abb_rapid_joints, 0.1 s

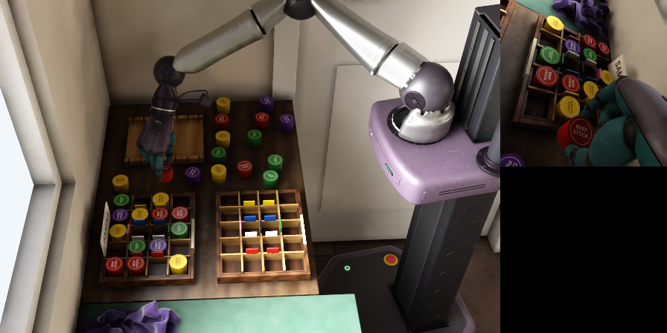R joints 50 73 52 66 -16 51 -78, 641 -137 105, -1 0 -100, 52 86 0, 21, tips 15 22 124, 15 72 126, 6 44 67, -10 41 59, -22 41 54. Torso joints 765. Base. Camera 687 1018 1287, -15 -68 -72, -98 22 0
MoveAbsJ [49.8,73.5,52.3,65.8,-16.3,50.6,-78.3], vmax, fine, tool0;
g_MoveTo 21.2;
Set_thumb [15.3,21.7,124.3];
Set_index [14.9,72.1,125.6];
Set_middle [6.0,43.8,66.9];
Set_ring [-9.8,41.4,59.0];
Set_little [-21.8,40.6,53.5];
Set_torso [764.8];
Set_base [0.0,0.0,0.0];

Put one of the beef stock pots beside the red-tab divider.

MoveAbsJ [51.1,65.9,49.2,82.0,-14.4,33.3,-65.5], vmax, fine, tool0;
g_MoveTo 6.7;
Set_thumb [15.0,27.6,123.2];
Set_index [15.6,66.0,124.0];
Set_middle [6.0,43.8,66.8];
Set_ring [-10.0,40.8,59.6];
Set_little [-21.4,40.6,54.1];
Set_base [0.0,-0.2,0.0];
